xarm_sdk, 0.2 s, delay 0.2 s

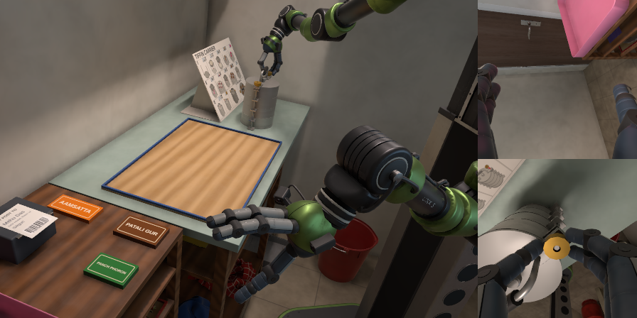R 184 -863 207, -1 0 -100, -92 -39 1, 25, tips 0 -24 144, 12 17 146, -12 18 146. L 565 316 294, 92 18 -34, -33 -6 -94, 126, tips 0 75 145, 12 -74 147, -12 -74 147. Base. Camera 673 670 663, -22 -84 -49, -97 19 12
right.set_servo_cartesian([183.8, -863.3, 207.3, 179.3, 0.0, -66.8])
right.set_gripper_position(168)
right.move_thumb(0.0, -24.2, 144.3)
right.move_index(11.5, 17.3, 145.7)
right.move_middle(-11.5, 18.5, 146.3)
left.set_servo_cartesian([565.1, 315.9, 293.9, -109.6, 0.2, -78.7])
left.set_gripper_position(850)
left.move_thumb(0.0, 75.2, 145.4)
left.move_index(11.5, -74.1, 146.5)
left.move_middle(-11.5, -74.1, 146.5)
base.move(0.0, 0.0, 0.0)

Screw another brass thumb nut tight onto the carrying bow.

right.set_servo_cartesian([184.9, -862.3, 207.9, 179.6, 0.1, -95.6])
right.set_gripper_position(31)
right.move_thumb(0.0, -4.5, 137.7)
right.move_index(11.5, 1.4, 140.2)
right.move_middle(-11.5, 0.3, 139.0)
left.set_servo_cartesian([565.0, 316.1, 293.9, -109.7, 0.1, -78.7])
